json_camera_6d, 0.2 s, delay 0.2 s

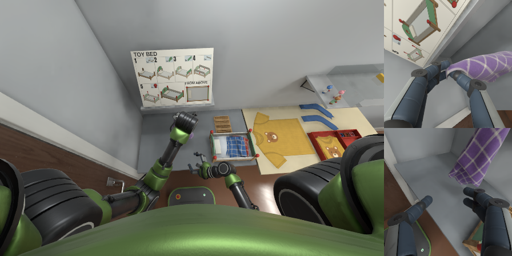R 8 199 851, -56 -30 77, 55 -83 7, 59, tips 0 -39 146, 12 37 147, -12 37 147. L -82 -57 774, -44 -36 82, 53 64 56, 0, tips 0 5 146, 12 -4 147, -12 -5 147. Base. Camera 1063, 0 -47 -88
{"right": {"position": [0.008, 0.199, 0.851], "rotation": [-0.618, -0.459, -0.638, 0.547, -0.834, 0.071], "gripper": 0.059, "thumb": [0.000, -0.039, 0.146], "index": [0.012, 0.037, 0.147], "middle": [-0.012, 0.037, 0.147]}, "left": {"position": [-0.082, -0.057, 0.774], "rotation": [0.724, -0.683, 0.092, 0.529, 0.637, 0.560], "gripper": 0.000, "thumb": [0.000, 0.005, 0.146], "index": [0.012, -0.004, 0.147], "middle": [-0.012, -0.005, 0.147]}, "base": [0.000, 0.000, 0.000]}

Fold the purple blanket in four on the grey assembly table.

{"right": {"position": [0.012, 0.180, 0.861], "rotation": [-0.442, -0.572, -0.691, 0.698, -0.703, 0.135], "gripper": 0.059, "thumb": [0.000, -0.039, 0.146], "index": [0.012, 0.037, 0.147], "middle": [-0.012, 0.037, 0.147]}, "left": {"position": [-0.057, -0.060, 0.776], "rotation": [0.583, -0.802, 0.128, 0.606, 0.535, 0.589], "gripper": 0.000, "thumb": [0.000, -0.013, 0.137], "index": [0.012, 0.011, 0.140], "middle": [-0.012, 0.008, 0.141]}, "base": [0.000, 0.000, 0.000]}
